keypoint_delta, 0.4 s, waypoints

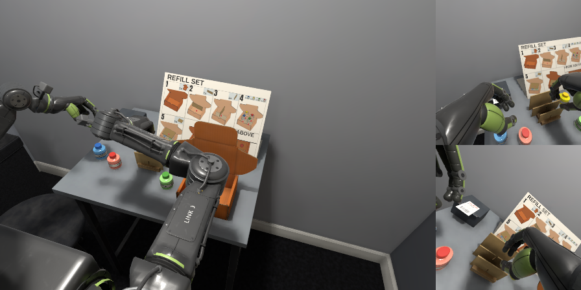R -244 563 663, 7 98 21, 27 -22 94, 14, tips 15 32 125, 24 62 125, 6 61 125, -10 40 65, -21 39 59. L -404 520 701, 54 84 -6, -25 9 -97, 15, tips 15 -32 125, 24 -62 126, 6 -62 125, -10 -40 66, -21 -39 59. Base. Camera 1506, 2 65 76, 100 -3 0

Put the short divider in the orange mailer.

R492521530488502467491510477t500499500i500500500m500500500r500500502l500500500 L493520523448526518446527509t500500500i500500500m500500500r500500499l500500500 B500500500
